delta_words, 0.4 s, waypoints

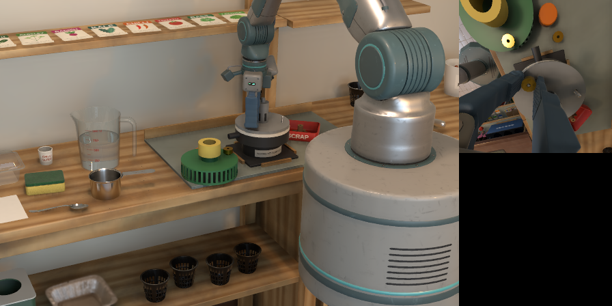R 73 750 1900, -1 100 1, 11 -1 99, 23. Base. Camera 867, 1 41 91, 100 -2 0

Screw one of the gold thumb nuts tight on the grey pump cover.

R right 7 down 1 near 4 cw 42 open 10 B500500500
